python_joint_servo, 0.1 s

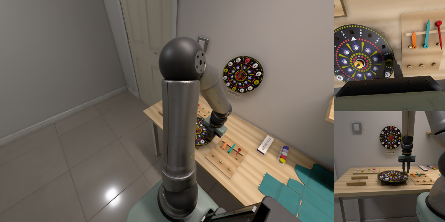R joints 26 22 -57 134 30 38 -16, 121 -341 67, 0 0 -100, -100 -1 0, 19. Torso joints 459. Base. Camera -7 97 672, 53 -46 -72, -66 -76 0
arm.servo_j([0.455, 0.380, -0.992, 2.338, 0.529, 0.656, -0.286])
arm.gripper.move(0.019)
torso.move(0.459)
base.move(0.000, 0.000, 0.000)

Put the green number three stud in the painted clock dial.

arm.servo_j([0.467, 0.380, -0.980, 2.342, 0.543, 0.645, -0.299])
arm.gripper.move(0.000)
